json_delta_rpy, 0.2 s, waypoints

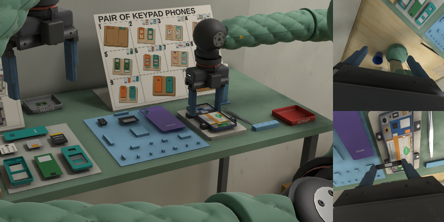R 584 -220 64, 0 0 -100, -39 -92 0, 71. L 549 328 302, 0 0 -100, 0 -100 0, 110. Camera -111 798 604, 58 -71 -41, -77 -64 3

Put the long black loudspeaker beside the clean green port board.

{"right": {"position": {"x": -36.1, "y": -16.2, "z": -6.0}, "rotation": {"roll": -0.1, "pitch": 0.5, "yaw": 0.0}, "grip": 0.62}, "left": {"position": {"x": -0.2, "y": 0.0, "z": 0.0}, "rotation": {"roll": 0.1, "pitch": 0.0, "yaw": 0.0}}}
